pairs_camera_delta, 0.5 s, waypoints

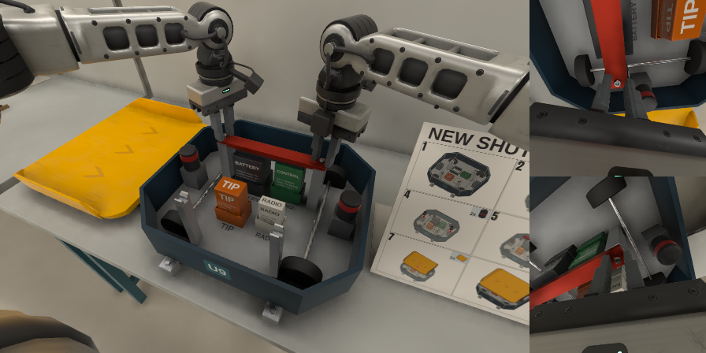R 116 -38 486, 0 71 70, 77 45 -45, 20. L -91 -99 546, 0 71 71, -69 51 -52, 20. Base. Head 20 45. Camera 487, 0 -71 -71

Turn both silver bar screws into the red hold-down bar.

R: position x=+0 y=+0 z=+0 rotation rx=-0.1 ry=-47.2 rz=-47.1 | L: position x=+0 y=+0 z=-1 rotation rx=-0.2 ry=-46.7 rz=-47.2 | base forward=+0 left=+0 turn_left=+0.0
